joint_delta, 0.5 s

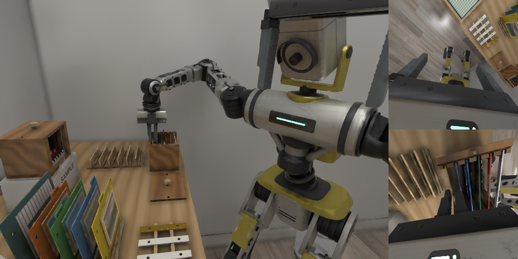R joints 59 122 -67 122 -78 79 -54, 216 -492 108, 0 1 -100, -84 55 0, 10. L joints 156 21 -125 78 -32 102 -136, 382 130 416, 0 0 -100, 0 -100 0, 110. Torso joints 337. Base. Camera 656 228 448, -64 -69 -33, -74 67 4

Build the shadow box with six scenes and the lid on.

R499492617516554590548500 B500500500
